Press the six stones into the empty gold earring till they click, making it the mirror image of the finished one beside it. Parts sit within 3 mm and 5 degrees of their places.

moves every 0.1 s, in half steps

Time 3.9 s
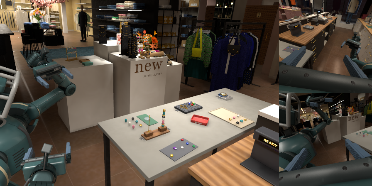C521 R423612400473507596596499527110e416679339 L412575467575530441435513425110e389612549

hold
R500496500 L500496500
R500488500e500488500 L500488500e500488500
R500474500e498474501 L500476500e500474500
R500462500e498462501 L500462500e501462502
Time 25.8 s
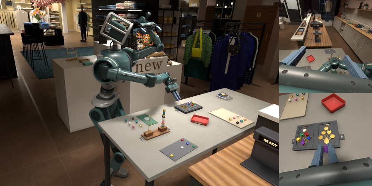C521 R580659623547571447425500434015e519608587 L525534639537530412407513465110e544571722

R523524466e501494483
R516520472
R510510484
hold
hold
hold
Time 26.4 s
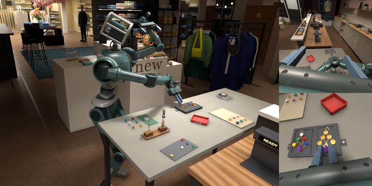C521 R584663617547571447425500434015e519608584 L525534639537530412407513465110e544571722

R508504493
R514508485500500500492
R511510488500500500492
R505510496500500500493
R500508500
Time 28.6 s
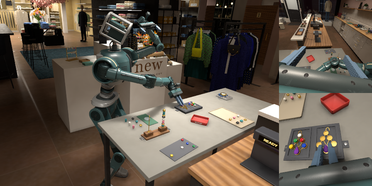C521 R586666615547571447425500434015e519610585 L524534639538530412407513465110e544571722

hold
R497520499503500503500
R500506500502500499510
R500502500502502499505
hold
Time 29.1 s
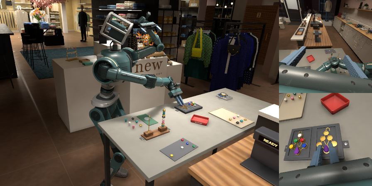C521 R587666615547570447425500434019e519609584 L525534639537530412407513465110e544571722

R500502500501500502500
hold
hold
R500488500
R500478500
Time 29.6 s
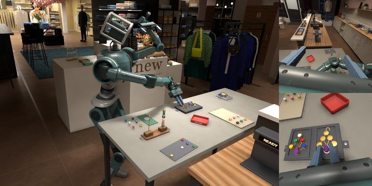C521 R586665616546571447425500434020e519609584 L525534639537530412407513465110e544571722

R499480498
R499494498500500500480
hold
R502504499
R500504500
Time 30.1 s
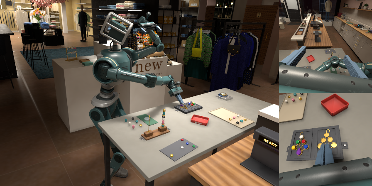C521 R587663615546571447425500434000e519608583 L525534639537530412407513465110e544571722

R500504500
R500504500
R500506500
R500510500
R500514500501500502500
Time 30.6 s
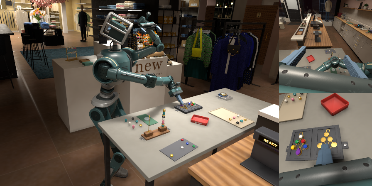C521 R587664615547571447425500434000e519608584 L525534639537530412407513465110e544571722

R500522500503500503500
R497528499504500505500
R497534499504500507500
R497538499
R496538499
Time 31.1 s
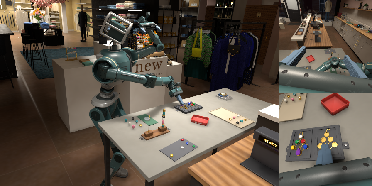C521 R587665615547571447425500434000e519609584 L524534639538530412407513465110e544571722

hold
hold
hold
R497530499
R497520499502500506500
R500512500501500504500
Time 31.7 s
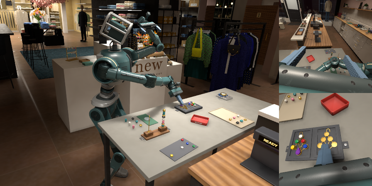C521 R587664615547570446425499434000e519609584 L524534639537530412407513465110e544571722

R500504500500500500500
R500502500
hold
R500504500503500501500
hold
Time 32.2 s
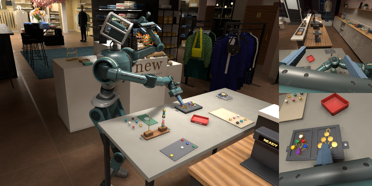C521 R587664615547570447425500434000e519609584 L525534639537530412407513465110e544571722

R500500500
R500490500
R499476496
R496466480500498500500
R492462461500496500524
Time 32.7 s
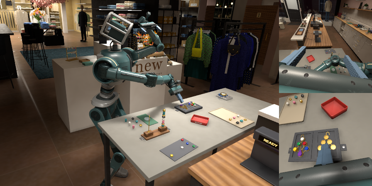C521 R586659613547571447426500433000e520606581 L525534639537530412407513465110e544571722

R487462433500492500500
R482466411500488500500
R479466400500484500500
R478464396498482501500
R478464398497482499500
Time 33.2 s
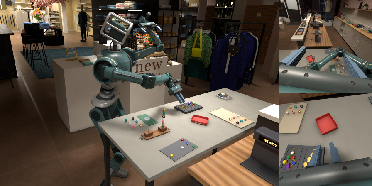C521 R582651592553570453434500425024e515599553 L525534639537530412407513465110e544571722

R480464395497482499500
R478464398499480498500
R478462398499480498500e424470398
R478464396497478497500e414470408
R480464397497478497500
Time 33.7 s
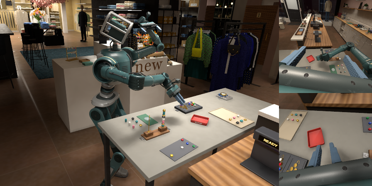C521 R576641565563568463449500414024e496591526 L525534639537530412407513465110e544570722

R480466395497478497500
R478464396499478496500
R478466396498478494500
R478470396498478492500
R478478396498478494500
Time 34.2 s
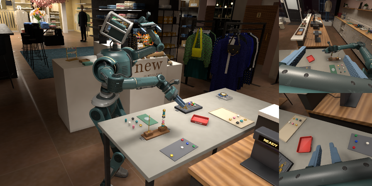C521 R570632534573565477469500405024e468589509 L525534639537530412407513465110e544570722

R475482395498478494500
R475484393498478492500
R473488393498480492500
R474502399498482492500
R477522409498482492500
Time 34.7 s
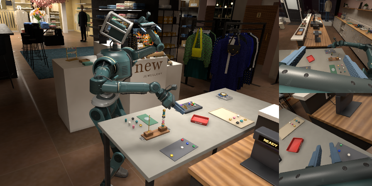C521 R563630507579560490487500401024e446591505 L525534639537530412407513465110e544570722

R483556426498486494500
R486584442499490496500
R489602451499490496500
R489602451499490496500
R491594452497492497500
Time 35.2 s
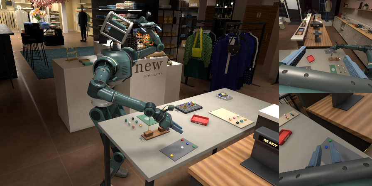C521 R560650494582557498497501400024e444596505 L525534639537530412407513465110e544570722

R492584456497494497500
R500570466
R505552475499496498500
R507528487
hold
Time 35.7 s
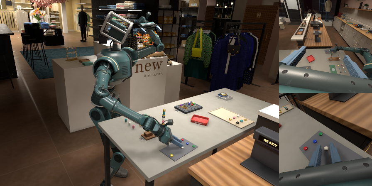C521 R560666486583555501501500400024e448606506 L525534639537530412407513465110e544570722

hold
hold
R507510502
R514518504
R514520504
R511514501
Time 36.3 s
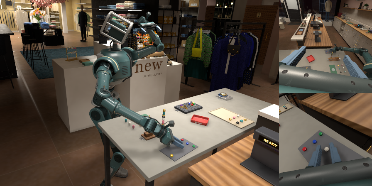C521 R562669487583555501501500400024e450608507 L525534639537530412407513465110e544570722

R504510499
R503506501
hold
hold
R499500498498500501487
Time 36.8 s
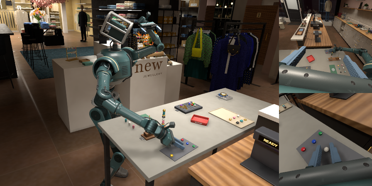C521 R563671487583555501501500400024e451610507 L525534639537530412407513465110e544570722

hold
R500500500500500500500
hold
hold
R500500500500500500497
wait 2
R500488500
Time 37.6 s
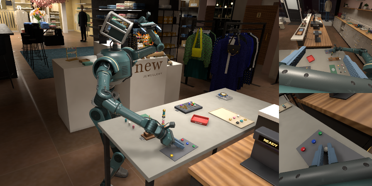C521 R563670487583555501501500400013e451609507 L525534639537530412407513465110e544570722

R501476502
R502460508
R504450520500498500500
R506434534501496502500
R511420547501496502500
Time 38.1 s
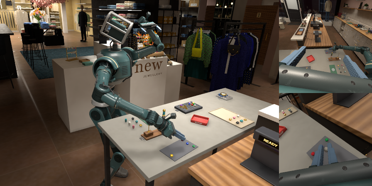C521 R564657491583556502503499400013e449602506 L525534639537530412407513465110e544570722

R513410555501496502500
R512410559503494501500
R512412559503494501500
R516416564501494502500
R520432578501492502500e513474500 Le498500501
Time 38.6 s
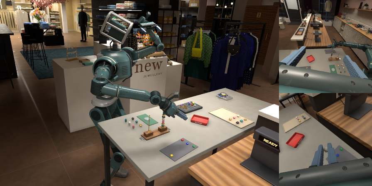C521 R568634507582557506507500400013e447592505 L525534639537530412407513465110e544570722

R523456591501490502500
R523486600501490502500
R524508604501490502500
R525522605501488502500
R525526605500488500500e554500510
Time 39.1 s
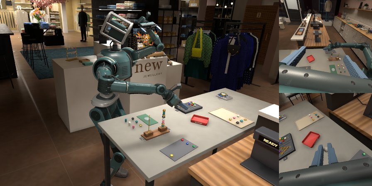C521 R574633533580559513517500401013e456590506 L525534639537530412407513465110e544570722

R523530606500488500500e552502511
R522534604500490500500e559512515
R521540600502490499500e560522517
R521544600502488499500e559526521 Le500500500
R521546598500488500500e558534524
